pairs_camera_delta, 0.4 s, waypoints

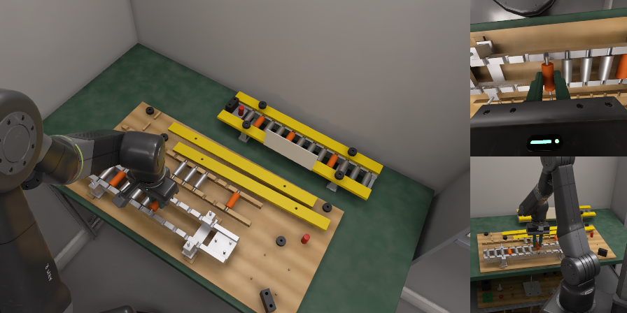R -195 112 890, -7 54 84, -85 -47 24, 18. Base. Camera 905, 6 -54 -84

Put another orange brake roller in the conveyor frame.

position x=-1 y=+12 z=+19 rotation rx=-0.1 ry=-0.1 rz=-0.4 grip=-18 | base forward=+0 left=+0 turn_left=+0.0
